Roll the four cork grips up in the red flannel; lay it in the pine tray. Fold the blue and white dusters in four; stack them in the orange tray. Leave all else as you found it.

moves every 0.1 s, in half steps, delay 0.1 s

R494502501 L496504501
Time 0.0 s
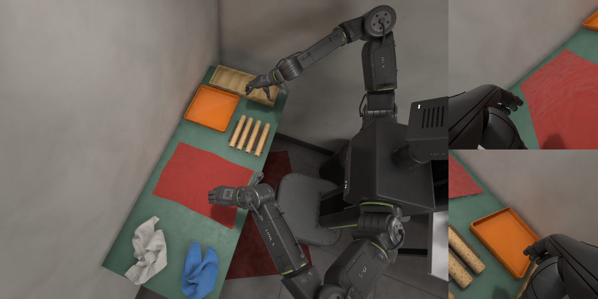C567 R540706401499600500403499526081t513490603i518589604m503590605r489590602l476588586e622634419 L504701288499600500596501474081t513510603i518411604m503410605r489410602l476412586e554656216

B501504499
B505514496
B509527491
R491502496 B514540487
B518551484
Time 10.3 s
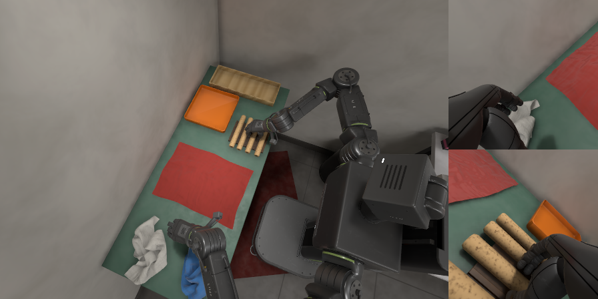C567 R538739367500600500407500537031t512518605i518561605m503561605r490561602l477564592e620682395 L471701261499600500593501463081t513510603i518411604m503410605r489410602l476412586e515657179

R496506499
hold
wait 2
Rt500505500i500496500m500496500r500495500l500495500
Rt500506500i500495500
Rt500506500i500495500m500496500r500494500l500495500
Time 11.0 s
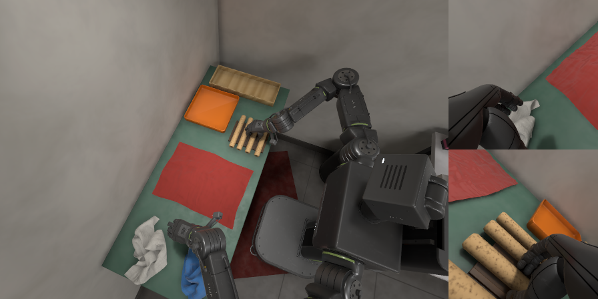C567 R538739367500600500407500537029t512519605i518560605m503560605r490560602l477562592e620682395 L471701261499600500593501463081t513510603i518411604m503410605r489410602l476412586e515657179

Rt500505500i500495500m500496500r500494500l500495500
Rt501500500i500497500m500496501r500494500l500495500
Ri500501500m500496501r500494500l500495500
Rm500495500r500500499l500495500
Rt500508498i500497499m500500499r500499499
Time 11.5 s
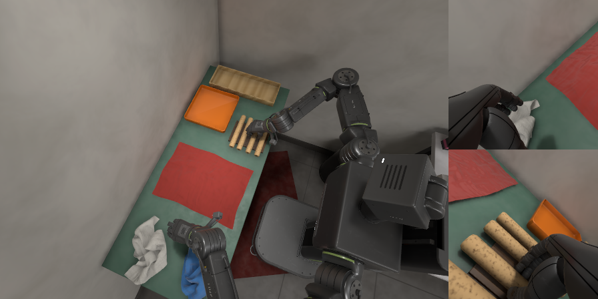C567 R538739367500600500407500537020t513521605i518555605m503554606r489551603l477554592e620682395 L471701261499600500593501463081t513510603i518411604m503410605r489410602l476412586e515657179

Rt500512497i500494499m500500499
Rt500512497i500494499m500499499
Rt500509498i500496499m500497499
Rt500506499i500495499
hold
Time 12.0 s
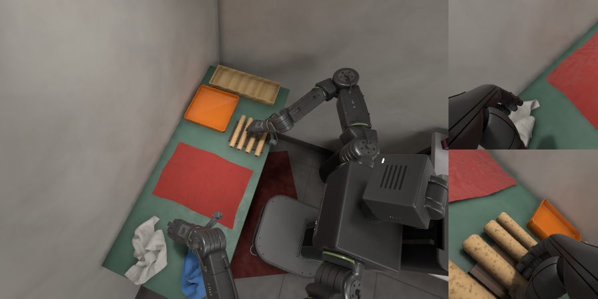C567 R538739367500600500407500537015t512526604i518554605m503554605r489551602l477550592e620682395 L471701261499600500593501463081t513510603i518411604m503410605r489410602l476412586e515657179

Rm500497499
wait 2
Ri500497499m500498499
Rt500502500i500499500m500499500
Rt500499500i500501500m500501500
Rt500499500i500501500m500502500r500502500l500501500
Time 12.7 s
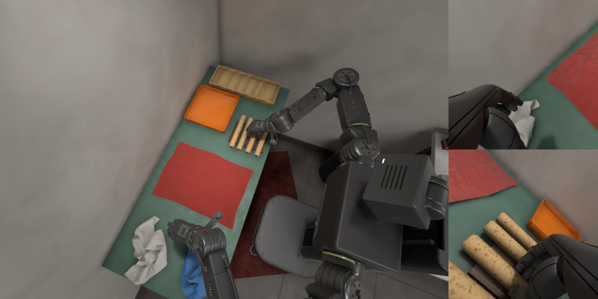C567 R538739367500600500407500537016t512525605i518554605m503553605r489551602l477550592e620682395 L471701261499600500593501463081t513510603i518411604m503410605r489410602l476412586e515657179

Rt500498500i500502500m500502500r500503500l500503500
Rt500498500i500503500m500503500r500503500l500504500
Rt500496500i500505500m500505500r500505500l500506500
Rt500496500r500507500l500509500
hold
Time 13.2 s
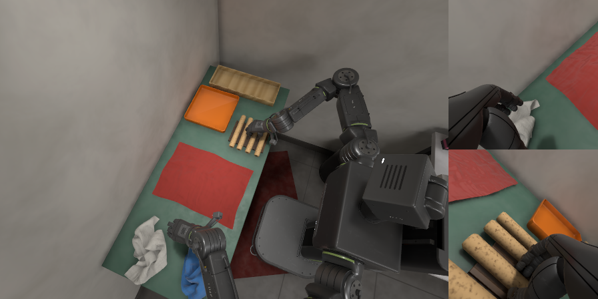C567 R538739367500600500407500537025t512521605i518558605m503558605r489556602l477556592e620682395 L471701261499600500593501463081t513510603i518411604m503410605r489410602l476412586e515657179

hold
hold
hold
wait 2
R497506497
Re536490496
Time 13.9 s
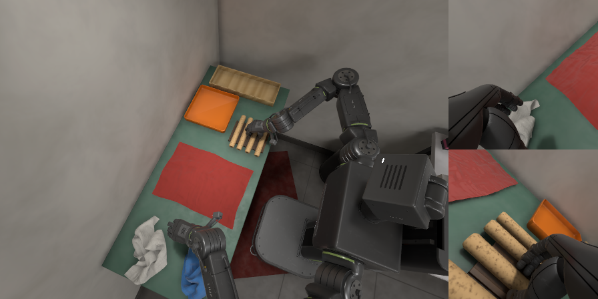C567 R538739367500600500407500537029t512519605i518560605m503560605r489560602l477562592e620682395 L471701261499600500593501463081t513510603i518411604m503410605r489410602l476412586e515657179

R496510499500498500500
R496510499
R498512500
R496502499 L496504499
hold
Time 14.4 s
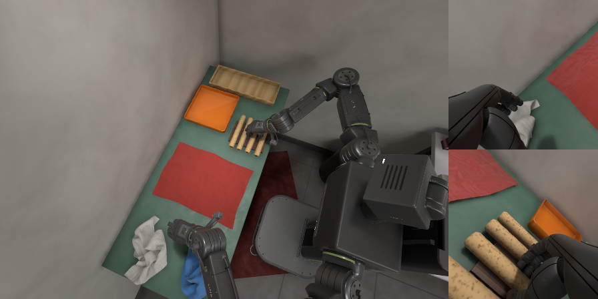C567 R538740367500600500407500537028t512519605i518560605m503559605r489560602l477562592e620682395 L471701261499600500593501463081t513510603i518411604m503410605r489410602l476412586e515657179

hold
hold
hold
L496504499
Rt501506500i500495500m500496500r500496500l500495500
hold
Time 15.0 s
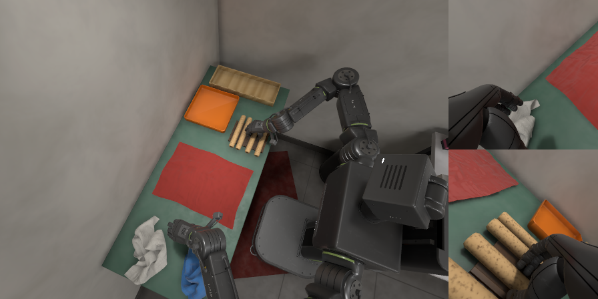C567 R537739367500600500407500536028t512519605i518560605m503560605r489560602l477562592e620682395 L471701261499600500593501463081t513510603i518411604m503410605r489410602l476412586e515657179

Rt500506500i500494500m500495500r500496500l500495500
Rt500500499i500499500m500495500r500496500l500495500
R498504500t500502499i499498499m501500500r500495500l500495500
Rt501507499i499496499r500495500
Rt501513497i500494498m500499499
